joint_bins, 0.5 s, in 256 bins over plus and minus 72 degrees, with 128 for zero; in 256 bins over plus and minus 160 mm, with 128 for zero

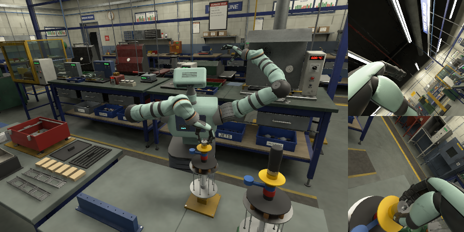R joints 116 34 -64 80 144 -85 2, 454 101 361, 0 -1 -100, -12 99 -1, 20, tips 13 23 104, 20 56 105, 5 56 105. L joints 137 81 15 115 156 -49 75, -152 209 661, -38 -78 -50, 25 43 -87, 81, tips 13 10 103, 18 -89 104, 3 -90 105. Torso joints 185. Base. Camera 1229 134 812, -90 -19 -39, -19 98 -4

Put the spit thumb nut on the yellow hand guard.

138 136 114 145 105 148 170 16 128 128 128 128 128 128 128 128 128 128 128 128 128 128 128 128 255 128 128 128 128 128 128 128 128 128 128 128 128 128
